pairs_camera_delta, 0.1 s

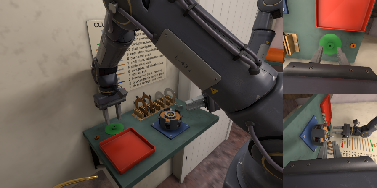R 189 45 614, -95 32 1, -28 -81 -52, 15. L -115 101 627, 4 90 44, -78 30 -54, 41. Base. Camera 408, -4 -90 -43

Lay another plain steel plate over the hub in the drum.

R: position x=+2 y=-22 z=-10 rotation rx=+5.8 ry=+2.8 rz=-6.3 | L: position x=+0 y=+0 z=+0 | base forward=+0 left=+0 turn_left=+0.0
